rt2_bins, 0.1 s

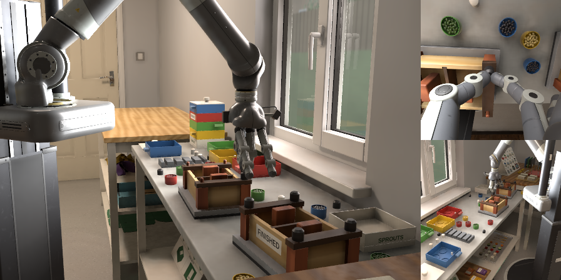R 526 247 896, 1 -1 -100, 66 -75 1, 0, tips 0 -12 175, 30 119 162, 0 9 177, -30 119 162. Base. Camera 957 -799 1176, -45 87 -18, 89 46 0

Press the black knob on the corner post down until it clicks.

0 128 128 128 128 128 128 255 128 128 128 128 128 128 128 128 128 128 128 128 128 128 128
